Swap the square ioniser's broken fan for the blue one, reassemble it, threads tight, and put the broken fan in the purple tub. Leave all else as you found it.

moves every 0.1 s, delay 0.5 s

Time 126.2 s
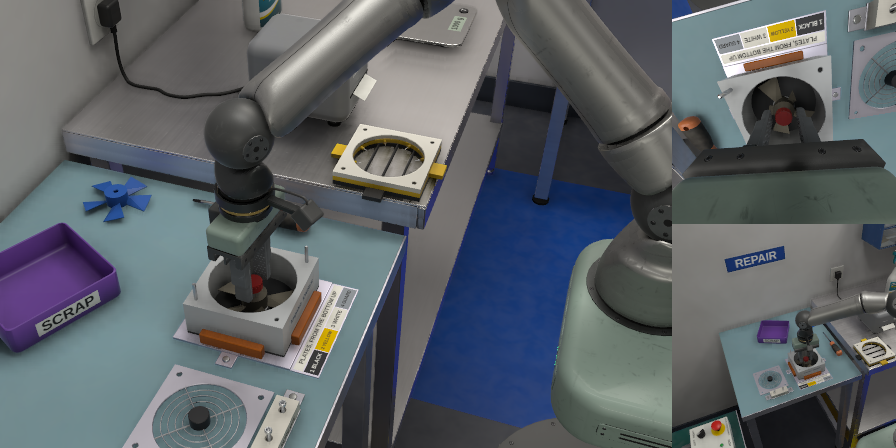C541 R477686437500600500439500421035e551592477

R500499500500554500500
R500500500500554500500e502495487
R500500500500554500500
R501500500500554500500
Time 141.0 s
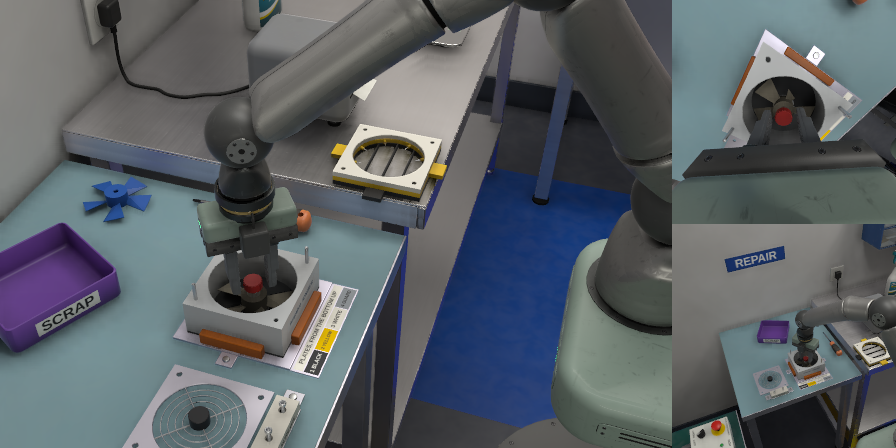C541 R477686437500600500599500510035e556582445

R500500500500532500500
R500500500500508500465
R500500500501480500500
R500500500501457500500
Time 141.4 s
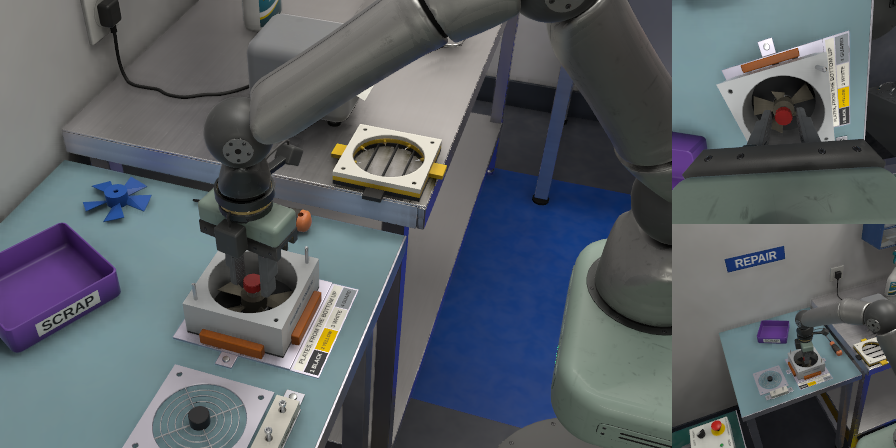C541 R477686437500600500575500434035e556583439

R500500500500447500500
R500500500500445500500
R500500500500445500500
R500500500500445500500
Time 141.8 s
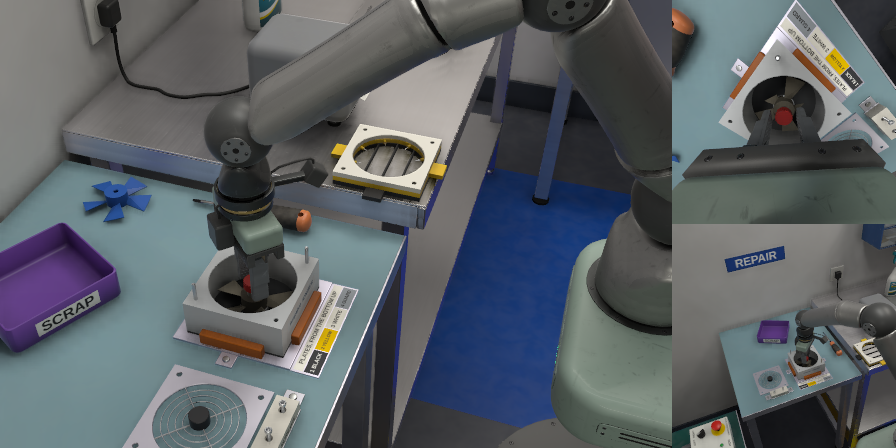C541 R477686437500600500545500411030e556583437

R500500500500446500500
R500500500500446500500
R500500500500446500500e499501517
R500500500500445500500
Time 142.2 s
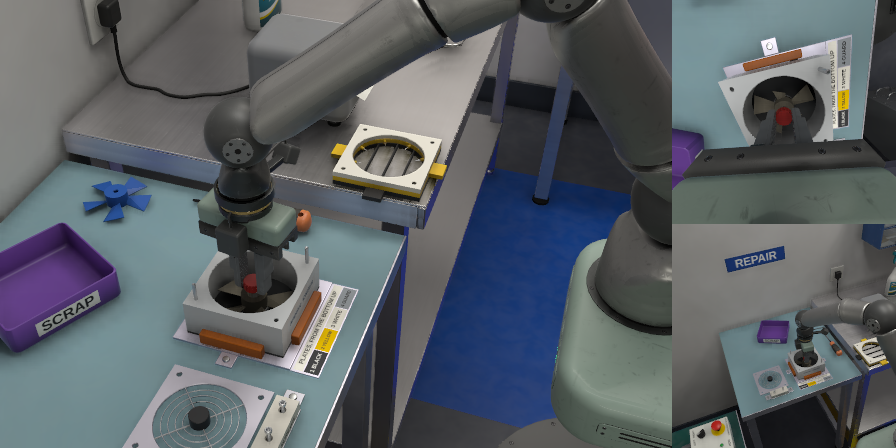C541 R477686437500600500597500474022e556582443

R500500500499445500500
R500500500500446500500
R500500500500446500500
R500500500499449500500
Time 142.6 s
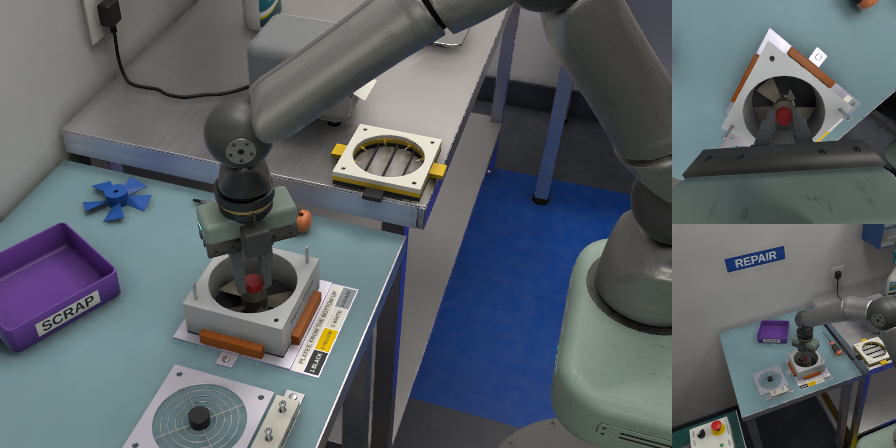C541 R477686437500600500589500545022e555582448

R500499500500469500500
R500498500500489500500
R500497499
hold
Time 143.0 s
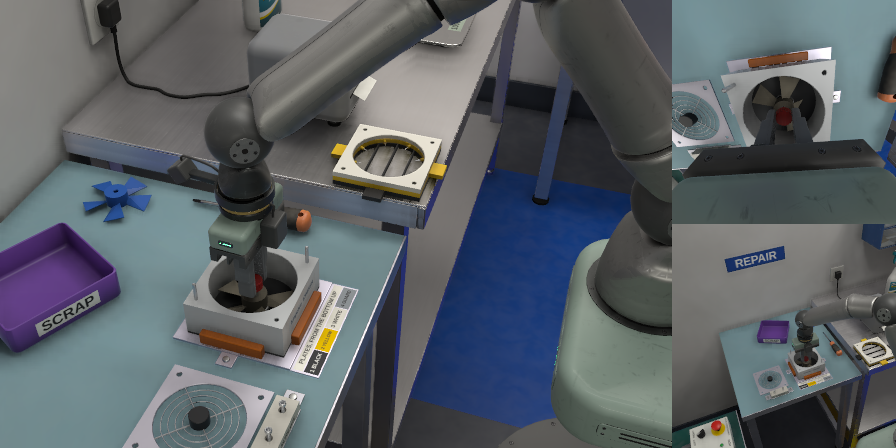C541 R477685437500600501527500596022e555583454

hold
hold
R500500500
R500501500500497500500
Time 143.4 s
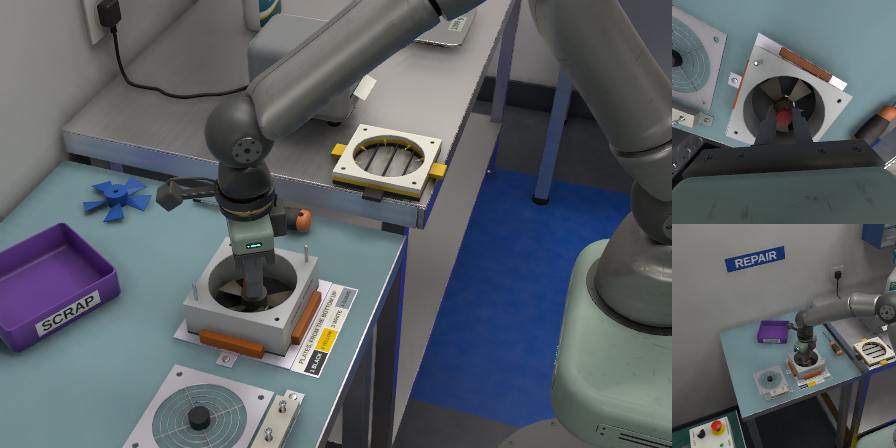C541 R477685438500600500478500598022e554584458

R500500500500477500500
R501500500500456500500
R500500500500448500500
R500500500500446499500
R500500500500445499500
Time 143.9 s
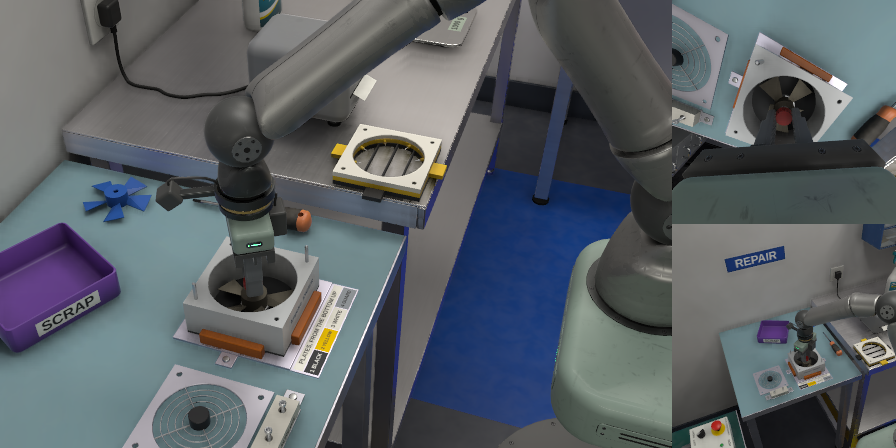C541 R477685437500600500478500598022e554584458

R500500500500445500500e496507519
R501500500500446500500
R500500500500446499500
R500500500500446499500
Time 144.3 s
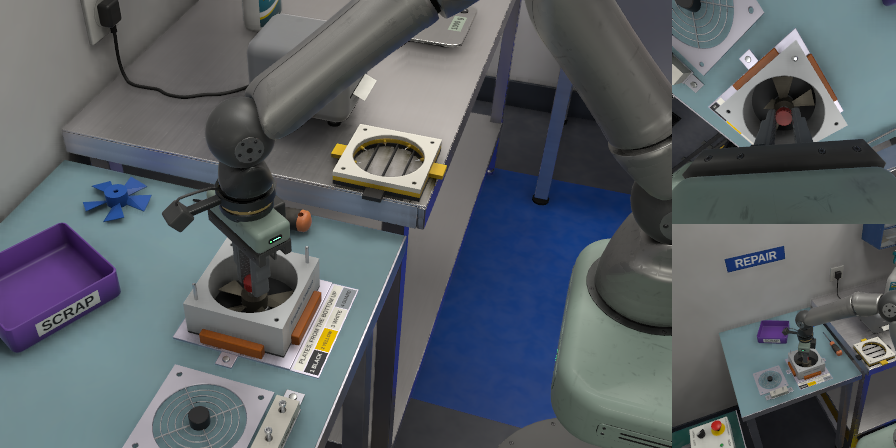C541 R477685437500600500430500572022e554585462

R500500500500446500500
R500500500500446500500
R500500500500446500500
R500500500500445500500
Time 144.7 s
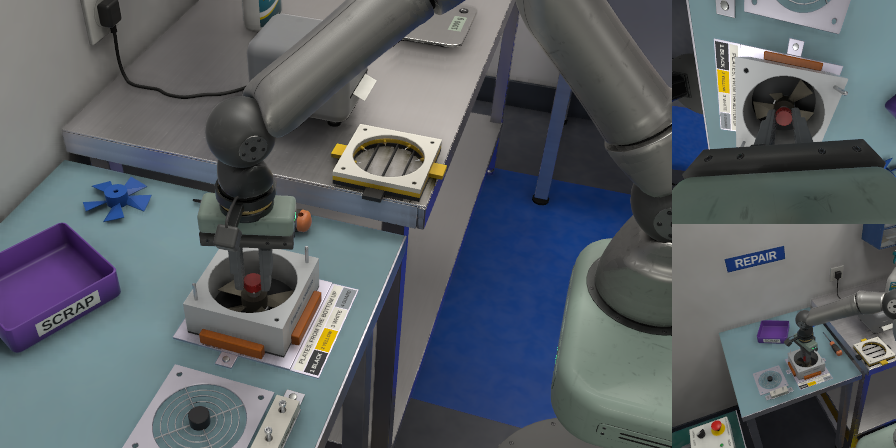C541 R477685437499600500400499496022e553587470

R500500500500449500500e495514518
R500499500500469500500
R500498500500490500500
hold
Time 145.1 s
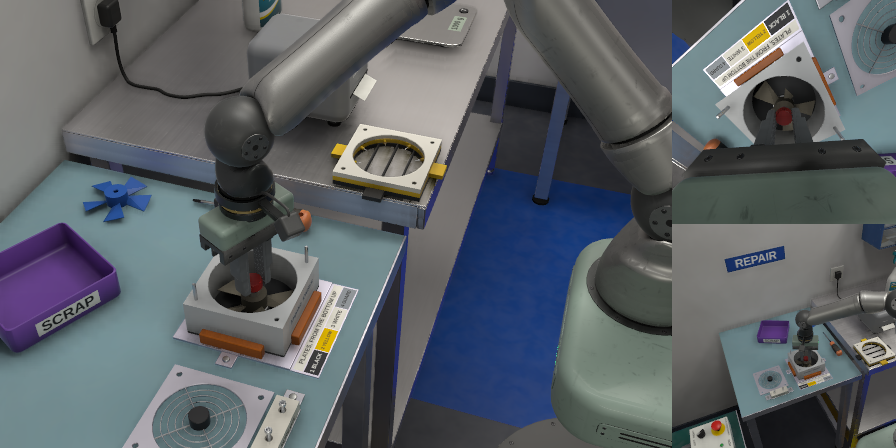C541 R477685437500600500444500417022e550593479

hold
hold
R500494500
R500487500
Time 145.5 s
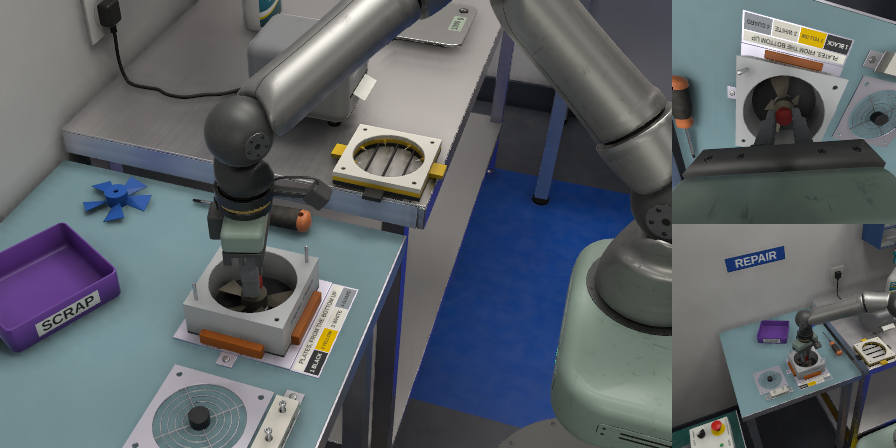C541 R477685438500600500498500400022e549596484

R500479500
R498475501500501500500
R486479507500505500500
R473488512500511500500
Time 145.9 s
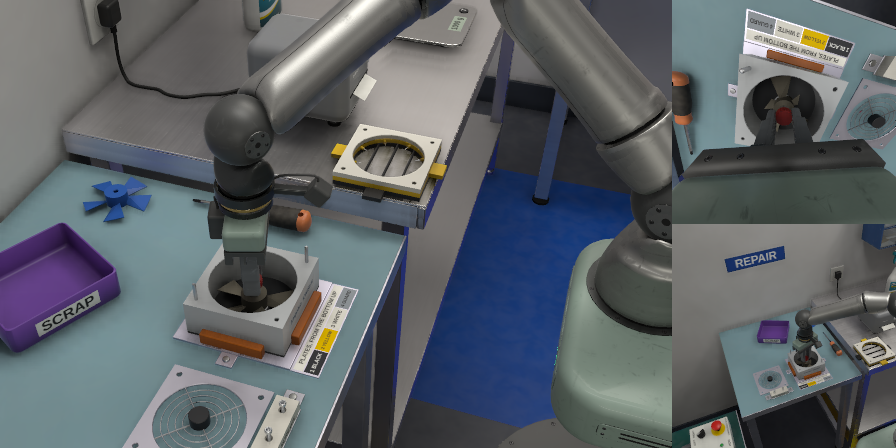C541 R477684437500600500500500400022e549596484

R463496516500515500500
R459499518500516500500
R458501519500517500500
R460503519500517501500
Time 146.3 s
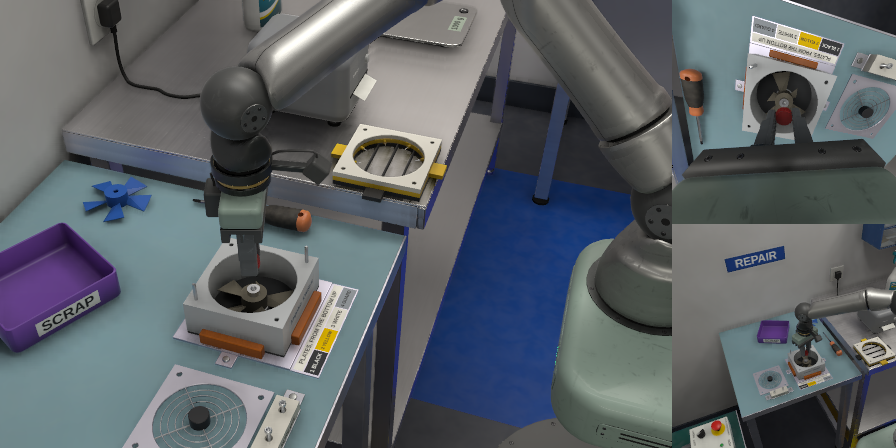C541 R476675438500600500498500400022e552593483

R468511515500517501500
R477522510501517500500
R487533505501517500500
R496539502500516501500
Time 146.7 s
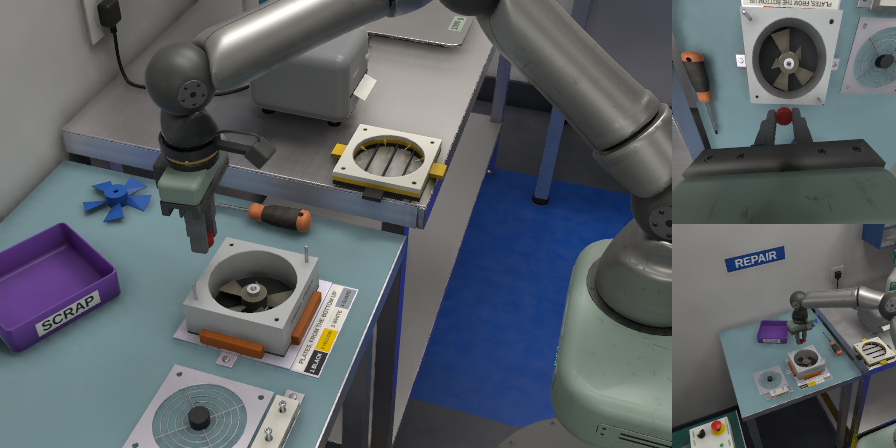C541 R460673445501600500476500403022e544600480

R500536501500513501500e496510506
R500529500500510500500
R500520500500506500500
R501512499500502500513
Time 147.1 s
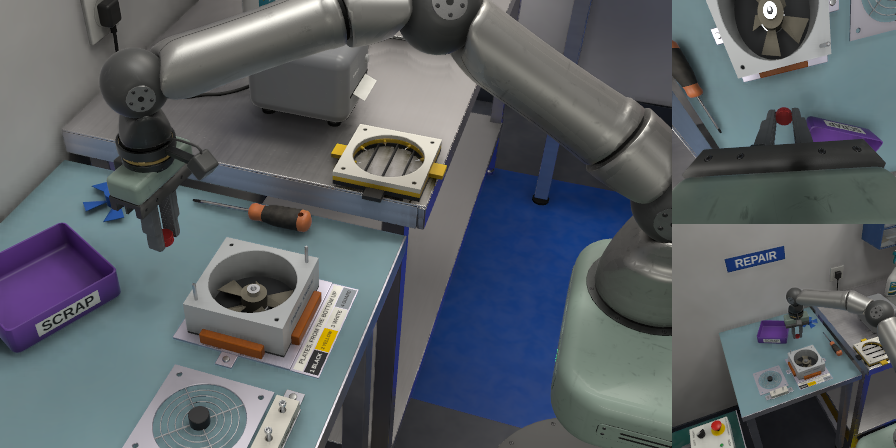C541 R447680451501600500451500413022e534610476

R501506500
R500502500
hold
hold
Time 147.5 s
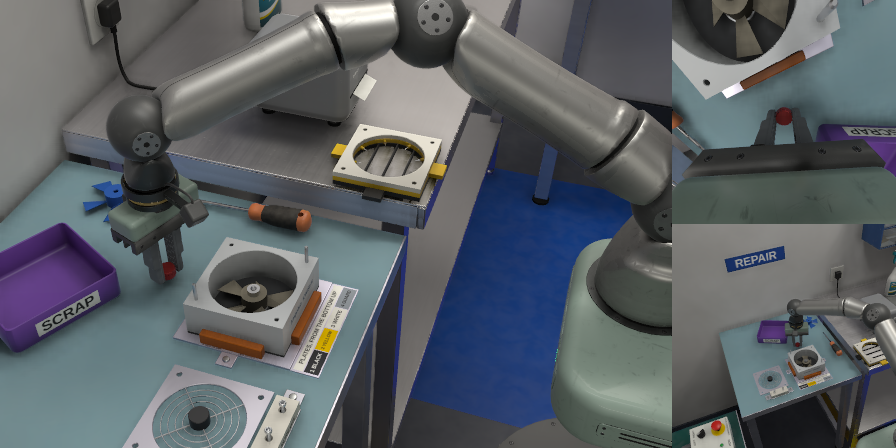C541 R447695451500600500436500423022e531615477

hold
R500486500
R500472500
R500461500
R501457500
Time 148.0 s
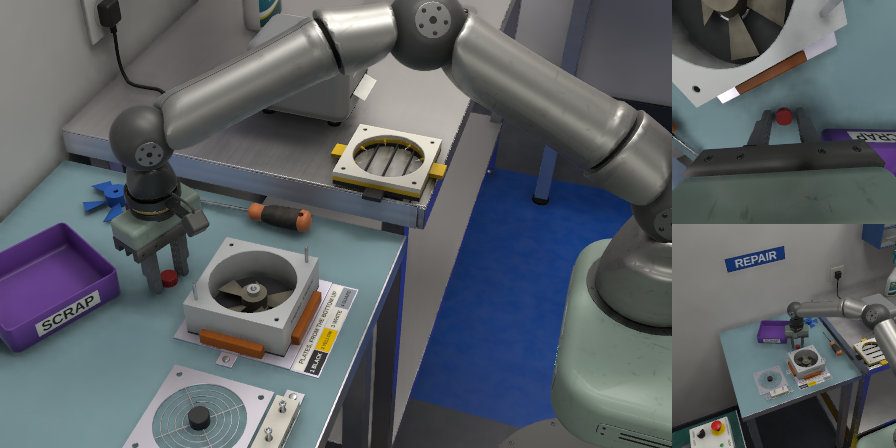C541 R447697451500600500435500424035e531616477

R507462497500503500500
R514472493500506500500
R522484490500511500500
R529493487500515500493
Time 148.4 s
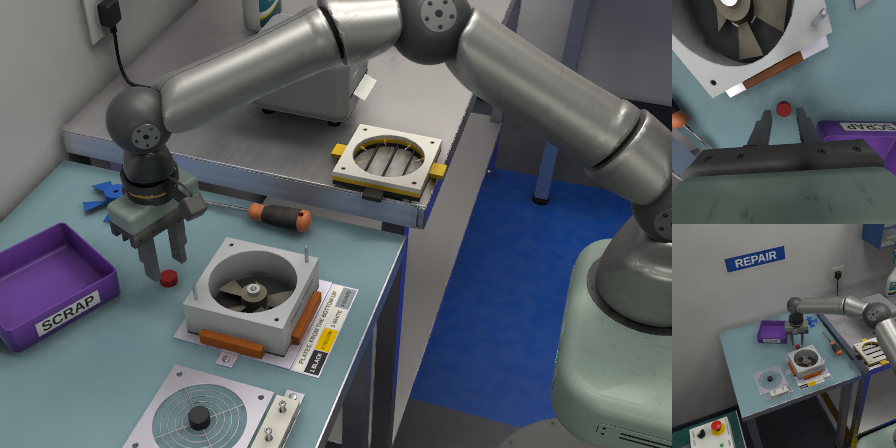C541 R447686451500600500435500424035e533613476

R533499485500517500500e522475502
R534500484500518500500
R534500484500518500500
R533501485500518499500
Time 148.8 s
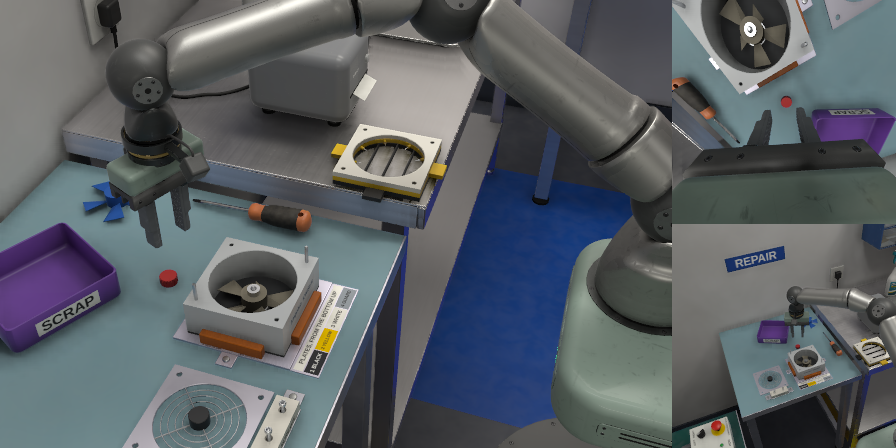C541 R451674449500600500430500428035e537606475

R528508488499518499500
R520515491499517500500
R511521495500515500500
R505523497500513499500
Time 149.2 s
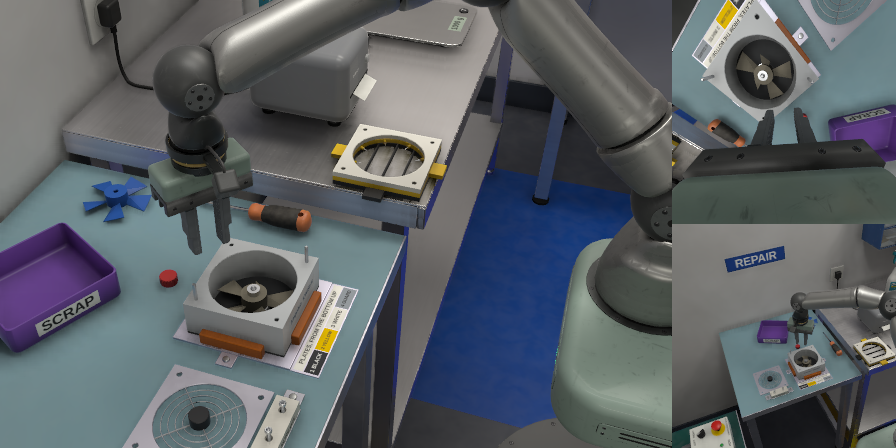C541 R468673442499600501412500452028e549592474

R502515499500507499500
R500504500500502500500
hold
hold
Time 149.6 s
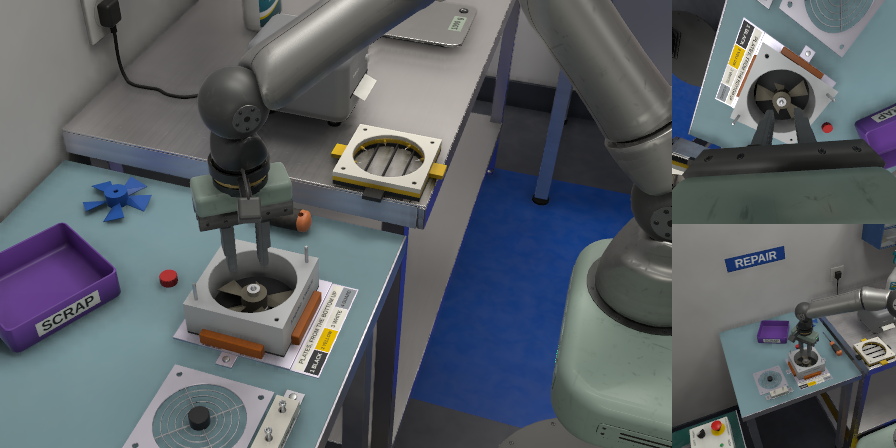C541 R477679438499600500403500476028e554587472

hold
hold
hold
R500507501
R500514501
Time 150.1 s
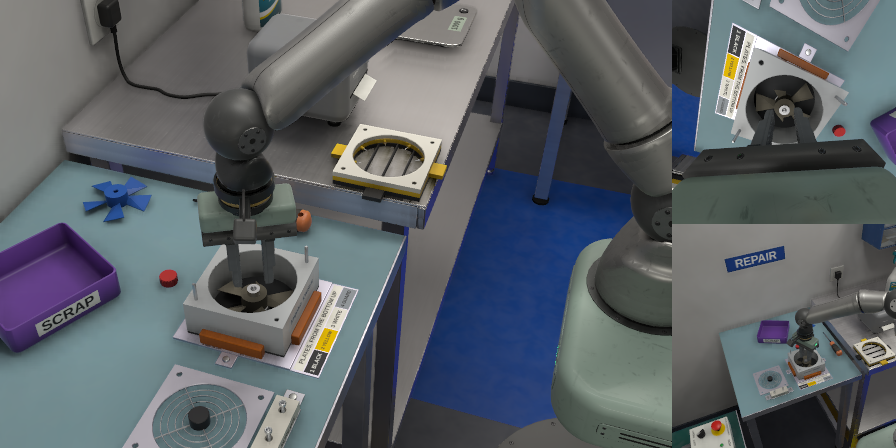C541 R477683437500600500401500483028e553588471

R499514500
R500510500
R500505500
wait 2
R500500500500500500472
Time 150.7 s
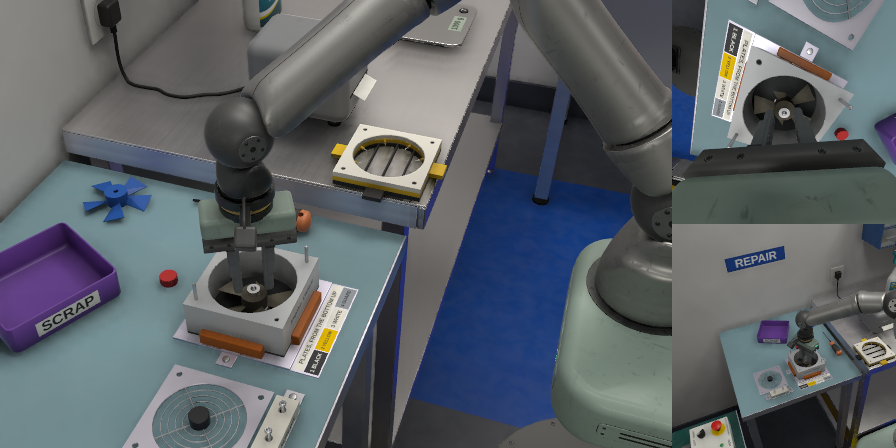C541 R477687438500600500401500483028e552589472

hold
hold
hold
hold
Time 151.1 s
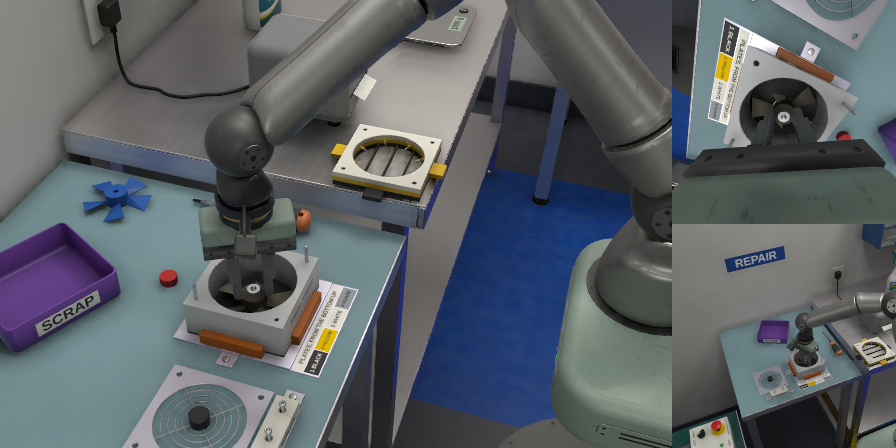C541 R477689437500600500402500483028e551590472

hold
R500494500
R500487500
R500478500
R499472502500501500500
R491471509500505500500
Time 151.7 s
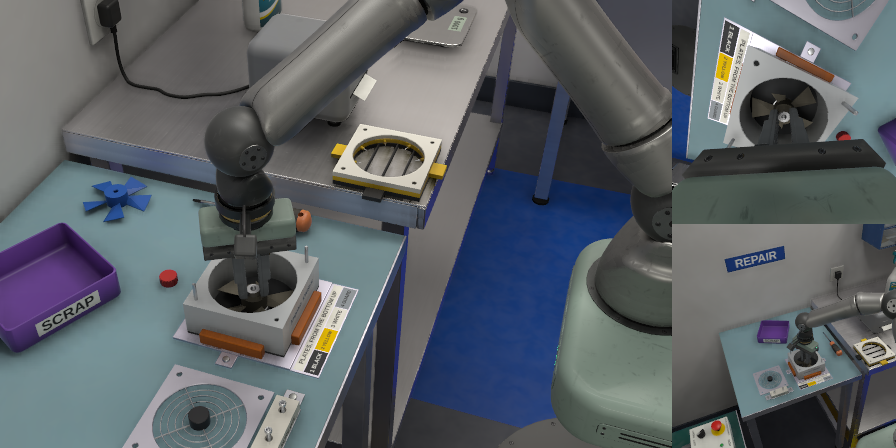C541 R477689437500600500402500483016e551590472

R482476519500509500500
R473487528500513500500
R467496534500516500500
R464501537500517500500
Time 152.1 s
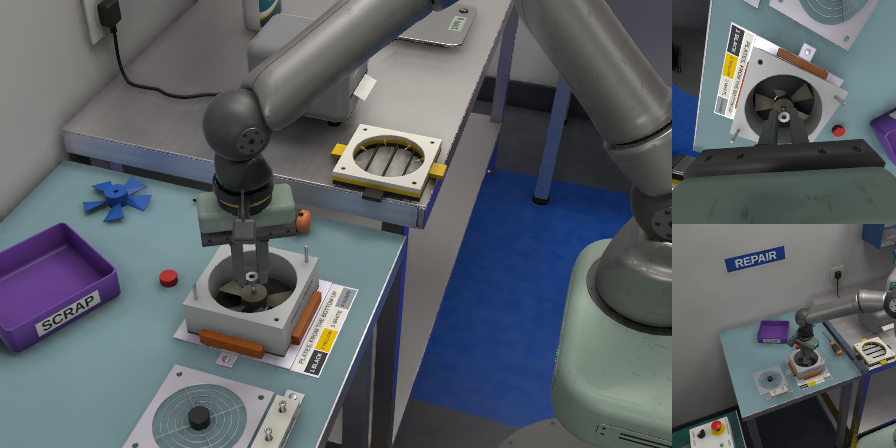C541 R477681438500600500401500483016e553588471

R464502537500518500500e477525509
R469509532501518500500e478526507
R476519525501518501500
R486532513500517501500
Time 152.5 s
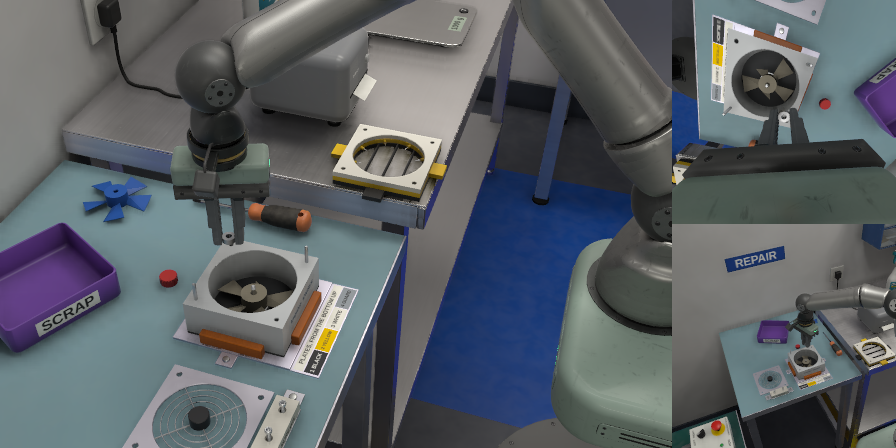C541 R468673447500600500400500499016e552588472

R494541505500516501500
R499540501500514500500
R501531500500511500500
R501521500500506500500
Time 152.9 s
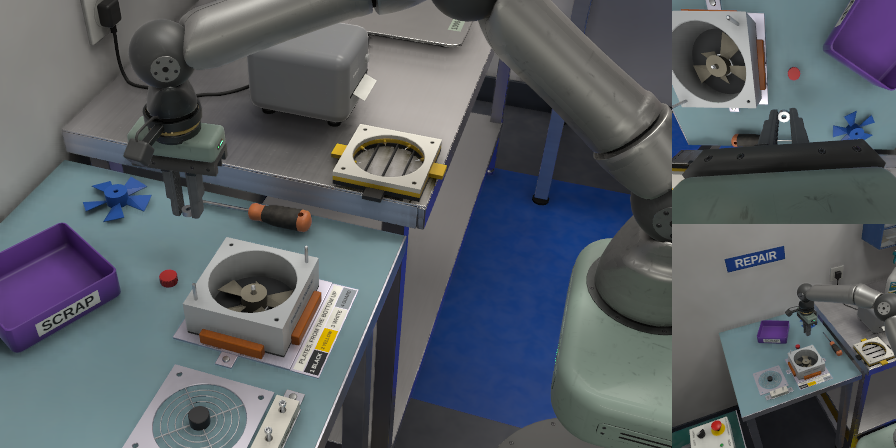C541 R453677463500600500404500529016e540601476

R500513500500502500513
R500506500
hold
hold
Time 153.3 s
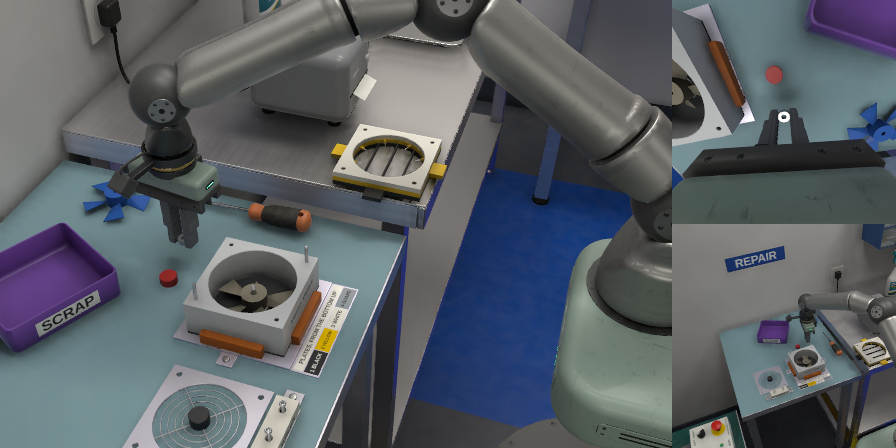C541 R451693464500600500413500549016e537607476

hold
hold
R500486500
R500471500
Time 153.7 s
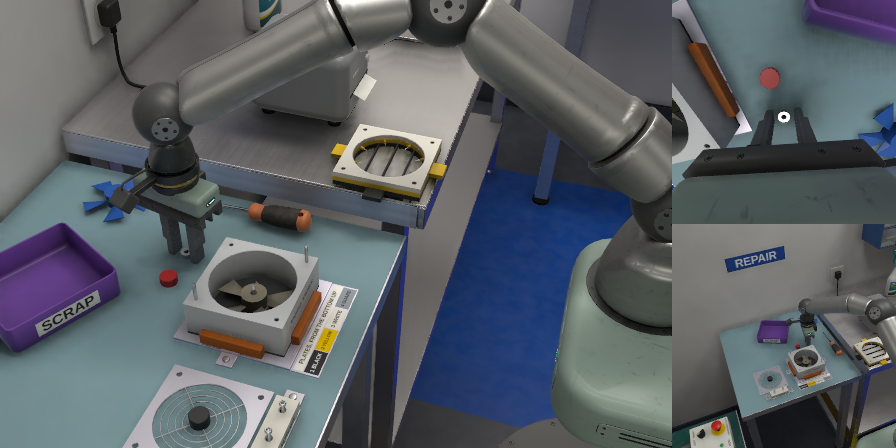C541 R451697464500600500414500551029e536608476

R500460499
R500457499
R504464497500501501500
R507475494499504502500
R509485490498510503500
R510492488497515505520
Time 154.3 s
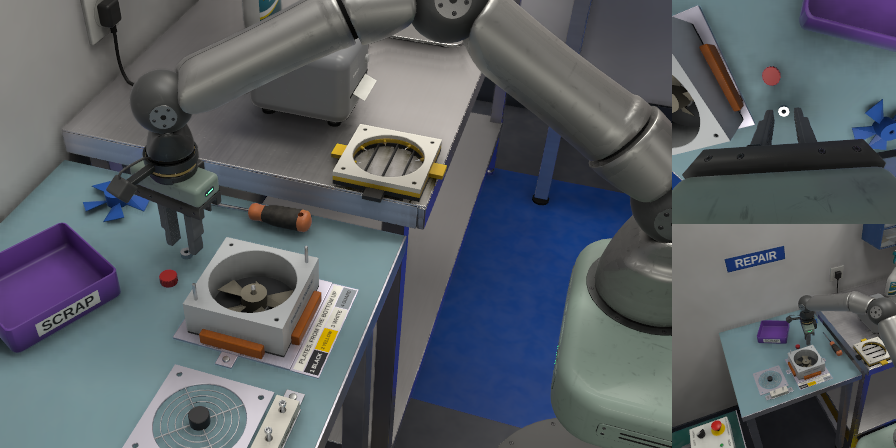C541 R451688464500600500414500551029e538604475

R513497486496516506500
R515499485496517506500
R515500484496517506500
R515500484496517506500
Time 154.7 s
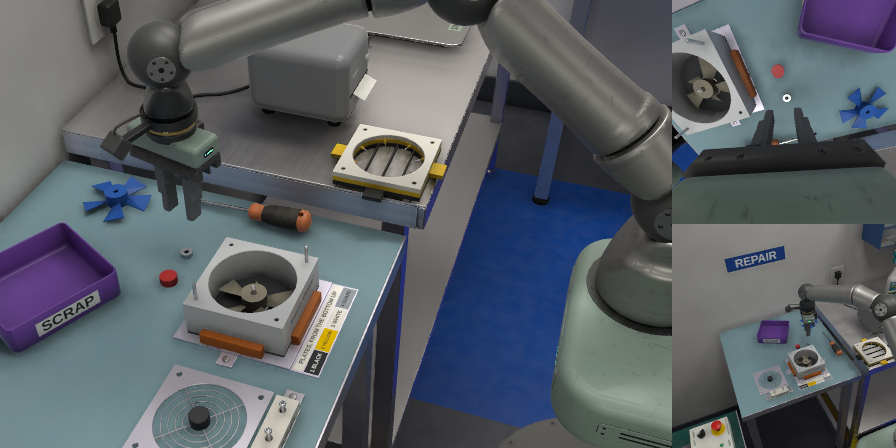C541 R453675463498600499415499553029e542599474

R515499484497517506500
R515499483497517506500
R515499484496517506500
R515500485496516505500
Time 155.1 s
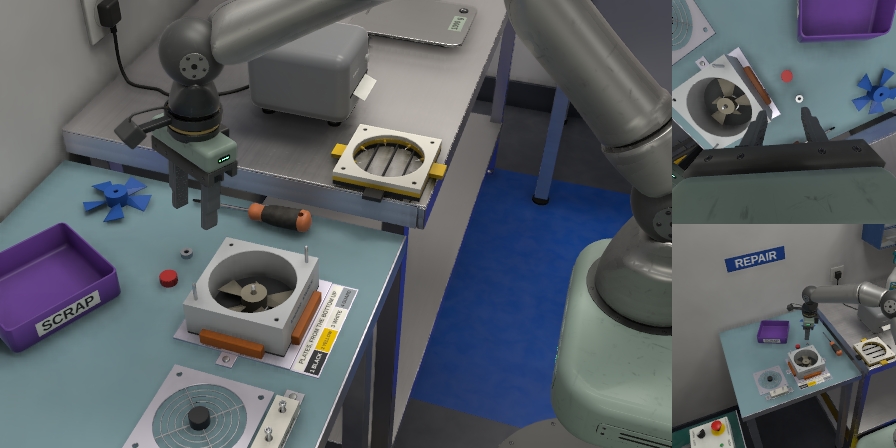C541 R458673457489599496431496572049e551590472

R515500485496516505500
R515500485496517506500
R514500486496517506500
R512503487497516506500
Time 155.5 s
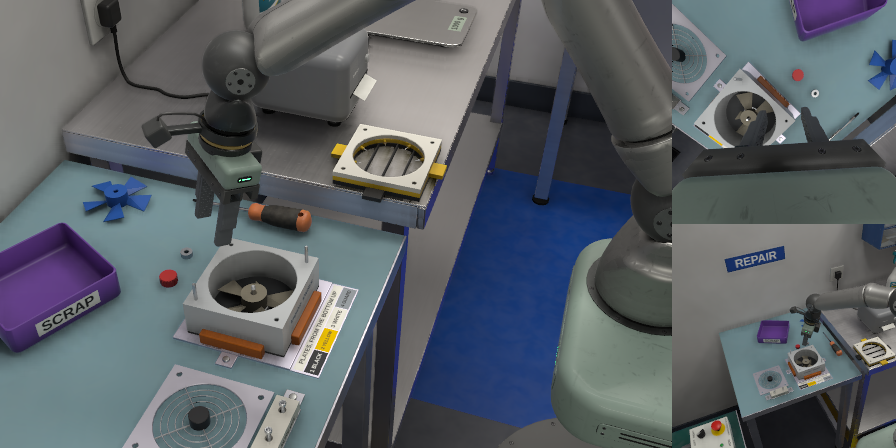C541 R465673450478597495452494588049e560581467

R511509489498512505500
R509514491498508503500
R505522495499504501500
R502525498
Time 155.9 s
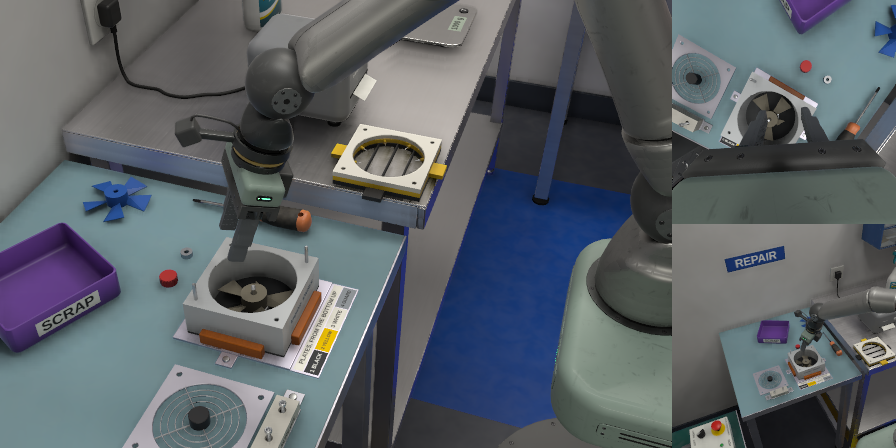C541 R472673442467594496480497598049e571574459

R501517500500500500500
R500505500
hold
hold
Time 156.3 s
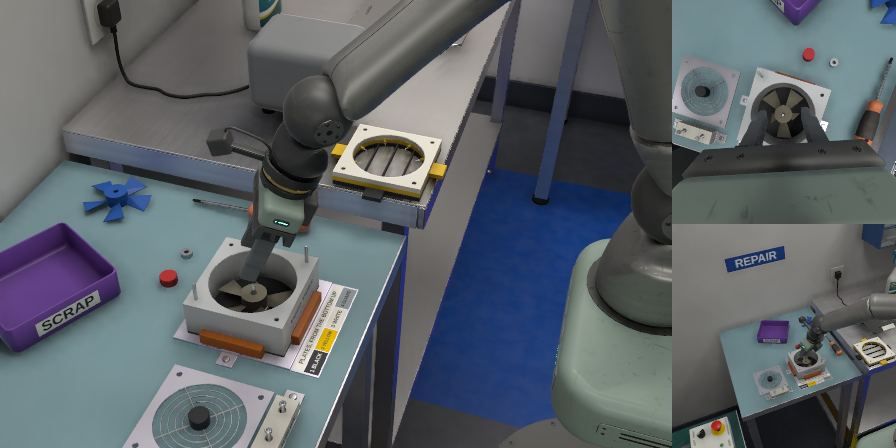C541 R477678438461592499497500600049e572573454

hold
hold
hold
R500508500
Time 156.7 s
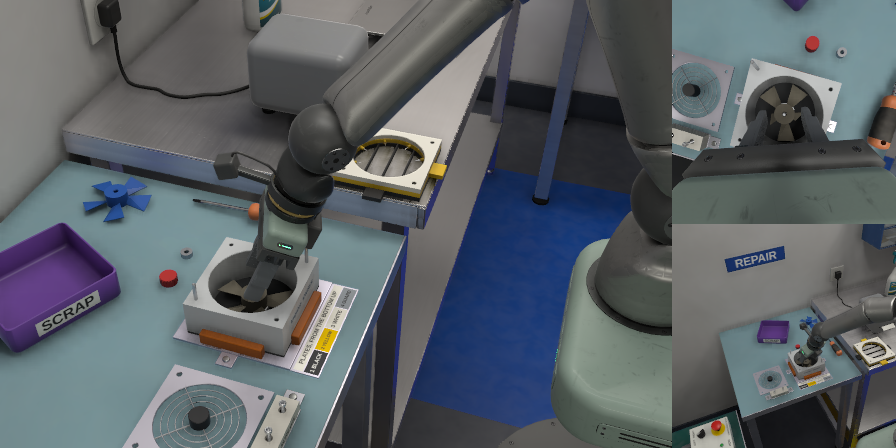C541 R477683437461592499497500600049e570574454

R500517500
R500517500
R500512500
R500507501
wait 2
R500499499500500500460
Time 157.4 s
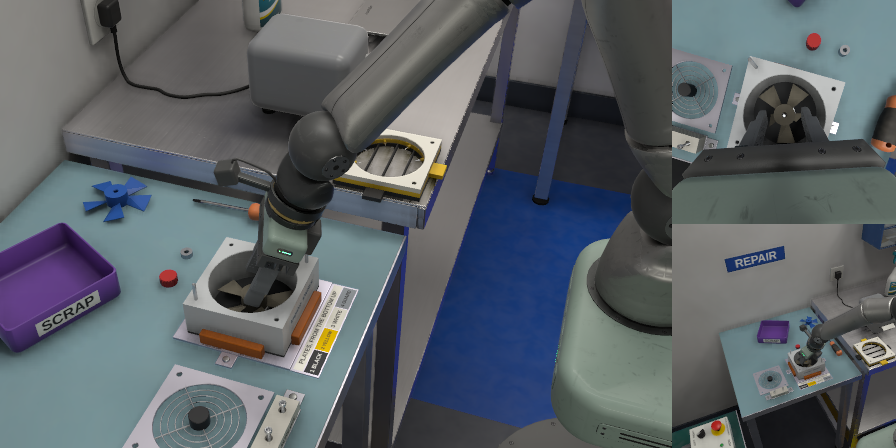C541 R477687437461592499497500600049e568575454

R500499499500500500460
R500500500500500500460
hold
hold
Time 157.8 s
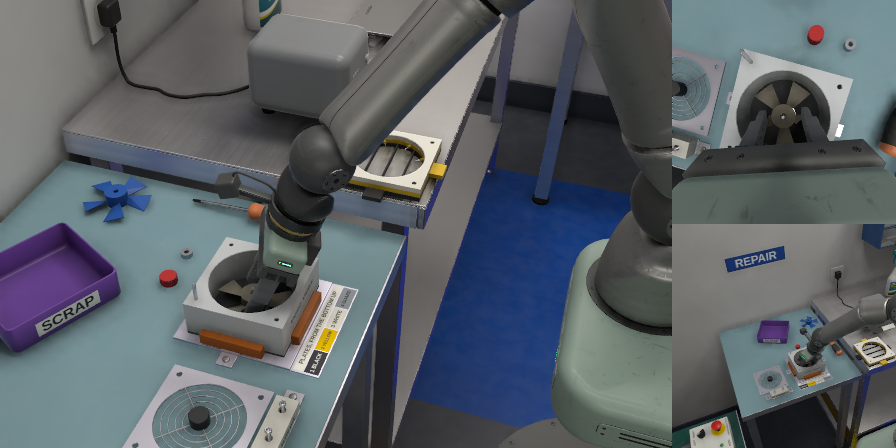C541 R477691438461592499497500600049e566576453

hold
hold
hold
R500493500
R500485500
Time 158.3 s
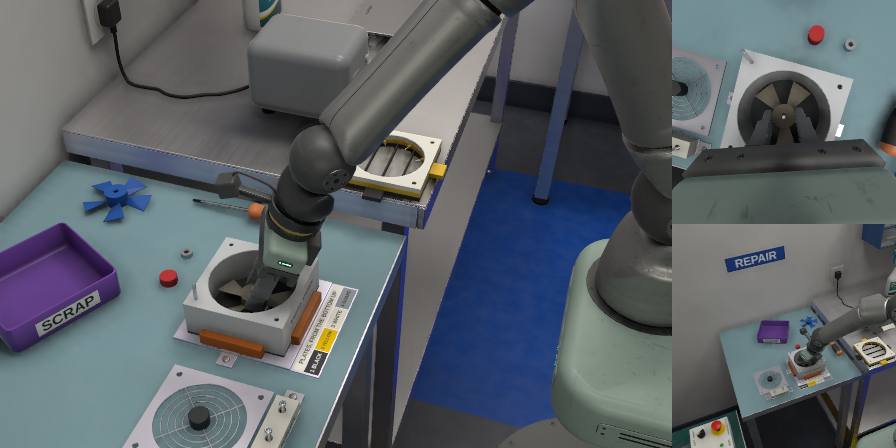C541 R477690438461592499497500600032e566576453

R500477500
R500472500
R500468500
R497469501
R482476502e497502507
R465484503
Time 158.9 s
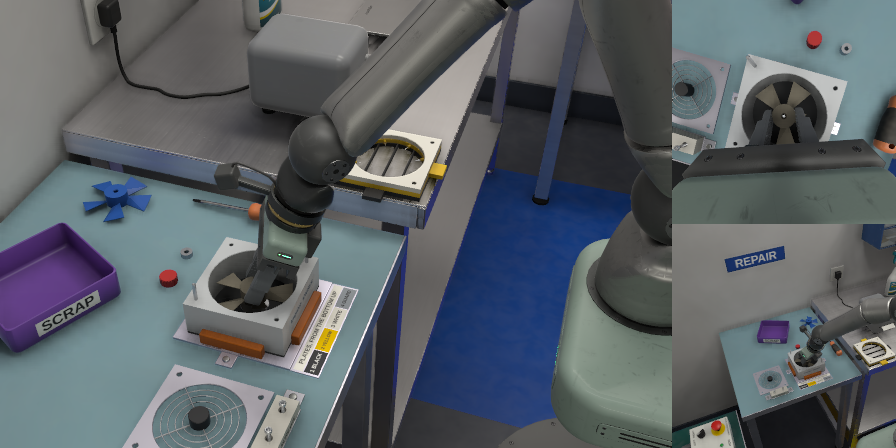C541 R477686438461592499497500600032e568575454

R454493504
R451498504
R449502505
R450503504
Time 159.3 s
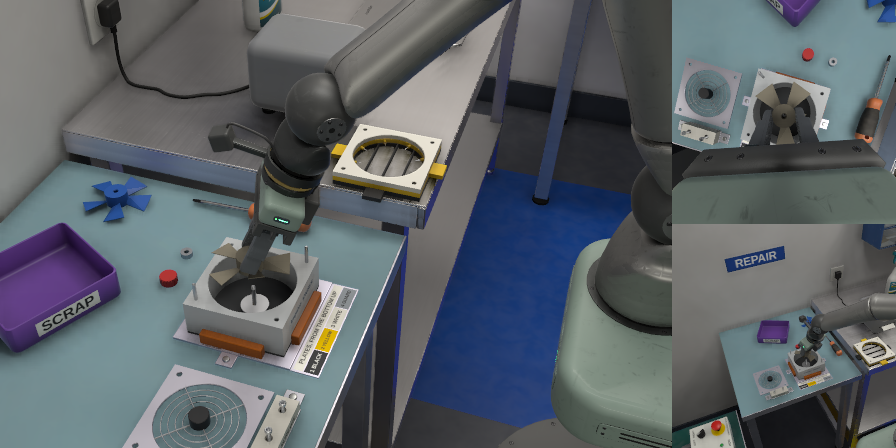C541 R474671438461592499497500600032e573573455

R450505504
R450507505
R450509504
R451510504
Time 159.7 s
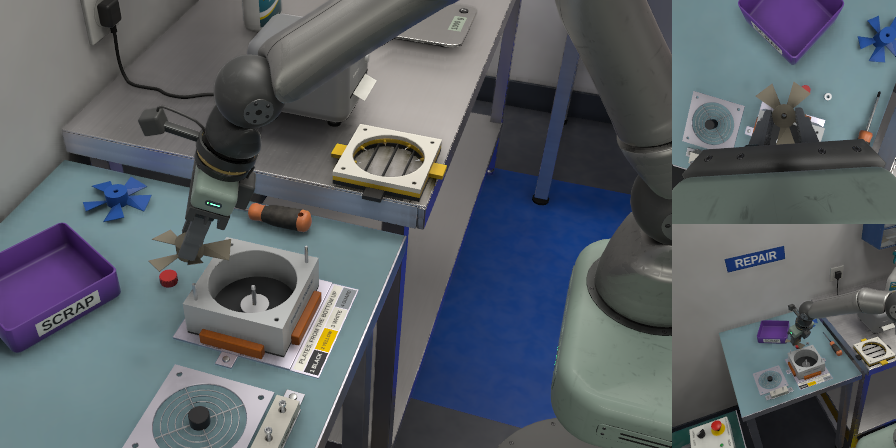C541 R452670440461592499497500600032e557582458

R452510504
R454509504
R461508503
R470506502
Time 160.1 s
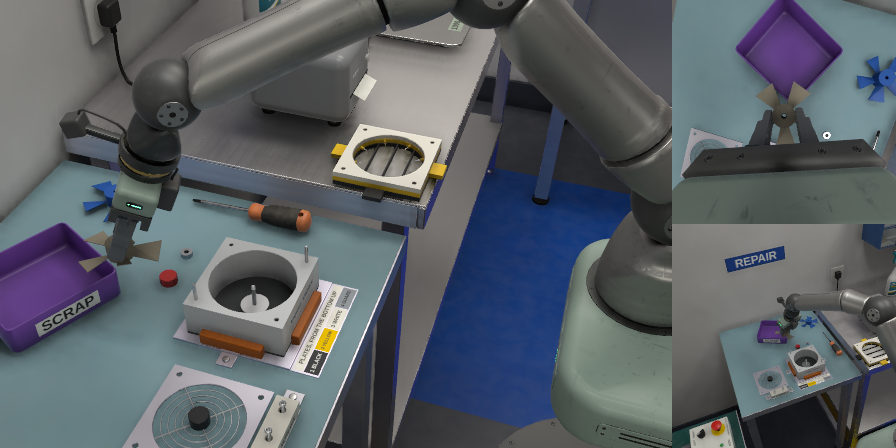C541 R433672442462592499497500600032e544593458

R484502502
R494500501
hold
hold
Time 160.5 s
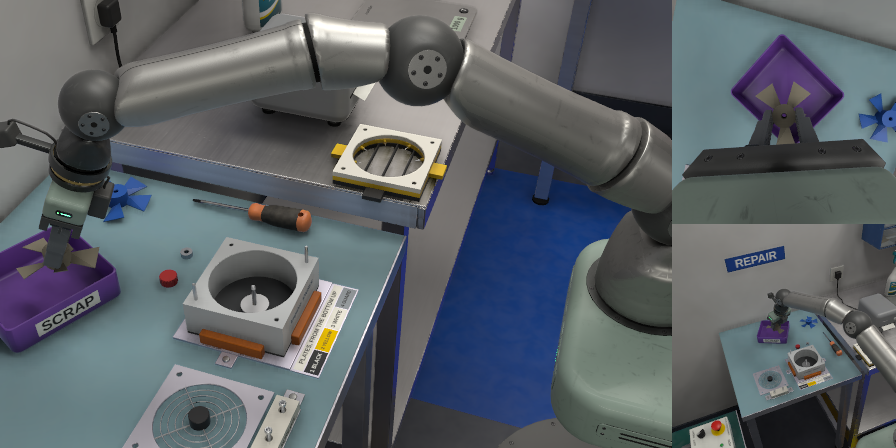C541 R413677443462592499497500600032e527615455

hold
hold
hold
R501513501
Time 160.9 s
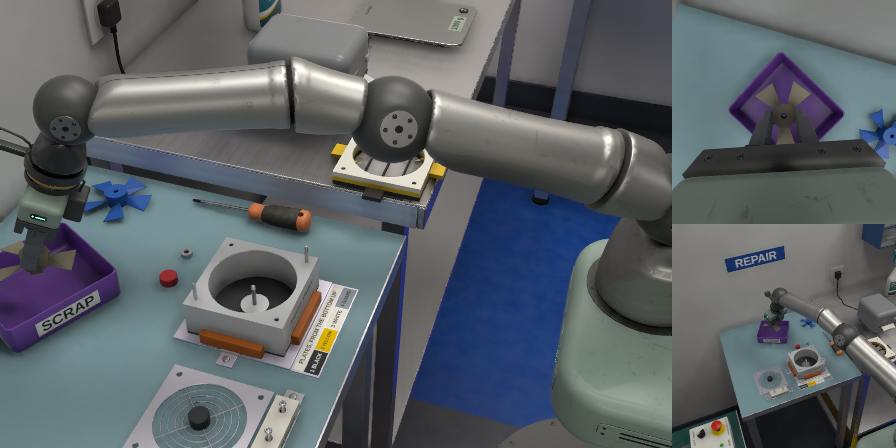C541 R407678444461592499497500600032e520632451

R502526502
R501528502
R501523501
R501518501
R500512501500500500517
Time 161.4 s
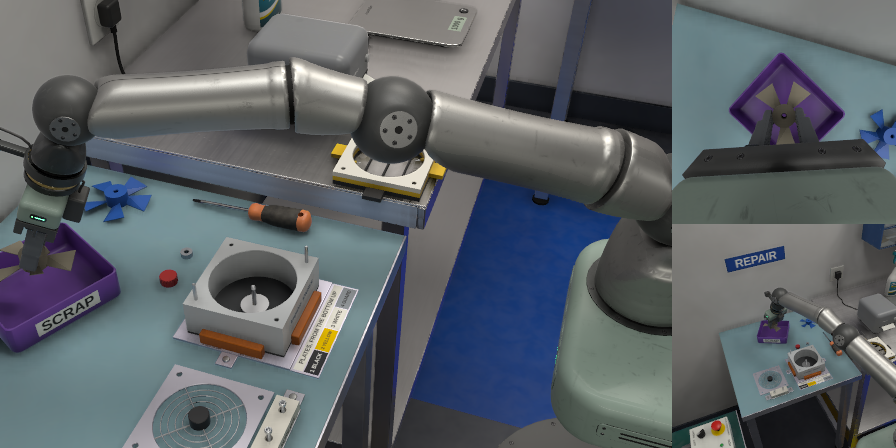C541 R407680444461592499497500600032e520631451

R500506500
hold
hold
hold
